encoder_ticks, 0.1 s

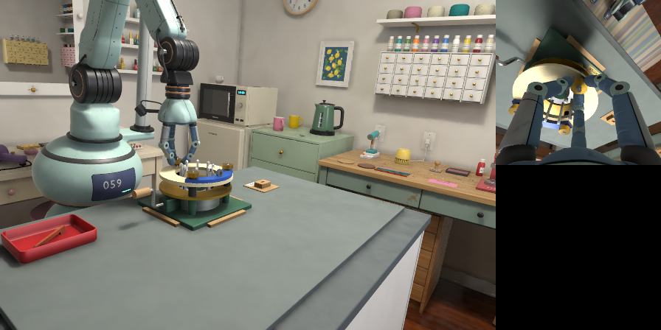R joints 0 12 125 0 37 -100, 378 -1 122, 1 0 -100, -17 99 0, 22, tips 0 -18 148, 17 10 147, -16 11 148. Torso joints 310. Base. Camera 1036 -553 334, -59 76 -25, 78 63 7
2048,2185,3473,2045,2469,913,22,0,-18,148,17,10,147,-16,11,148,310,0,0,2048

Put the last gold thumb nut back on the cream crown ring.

2048,2190,3468,2048,2474,1104,7,0,-11,144,7,7,143,-5,2,142,310,0,0,2048
